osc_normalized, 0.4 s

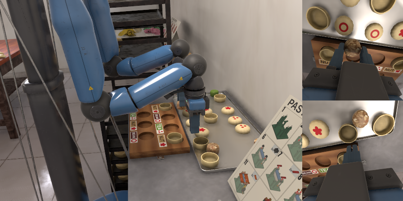R 405 -168 86, 0 0 -100, 0 -100 0, 2. L 401 68 87, 0 0 -100, 0 -100 0, 41. Base. Camera 242 -934 544, 3 91 -40, 100 -6 -7

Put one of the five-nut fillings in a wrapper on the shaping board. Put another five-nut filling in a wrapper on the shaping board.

[0.025, 0.011, -0.026, -0.001, 0.001, -0.067, 0.13, -0.072, 0.078, 0.012, 0.000, 0.000, 0.000, 0.17, 0.000, 0.000, 0.000]
